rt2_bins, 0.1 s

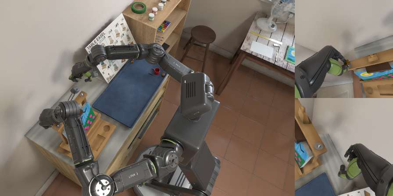R 609 72 310, 0 0 -100, 82 57 0, 17, tips 17 24 107, 17 70 108, 6 44 74, -10 40 66, -21 39 60. L 533 336 362, 1 -1 -100, -95 -31 -1, 2, tips 16 -35 124, 16 -59 126, 7 -45 62, -10 -43 56, -22 -42 51. Base. Camera 46 554 1276, 19 -51 -84, -87 -49 10

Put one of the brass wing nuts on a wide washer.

0 128 128 128 128 128 128 209 128 128 128 128 128 128 128 128 128 128 128 128 128 128 128 128 128 126 128 128 128 255 128 128 128 128 128 128 128 128 128 128 128 128 128 128 128 128 128 128
